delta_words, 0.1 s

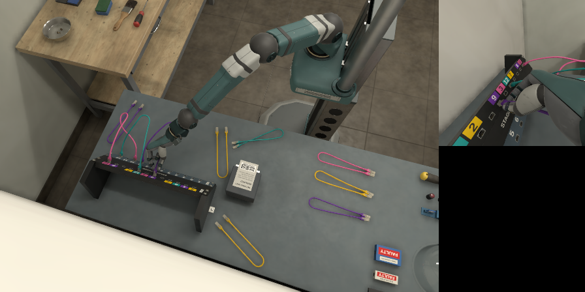R -303 1103 367, -12 66 -74, -97 6 22, 0, tips 15 38 125, 16 58 126, 6 44 68. Base. Camera 2090, -5 93 38, 100 5 0

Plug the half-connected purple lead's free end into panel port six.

R down 1 near 5 tipaway 0 open 1t501507498i502492497m500500499 B500500500
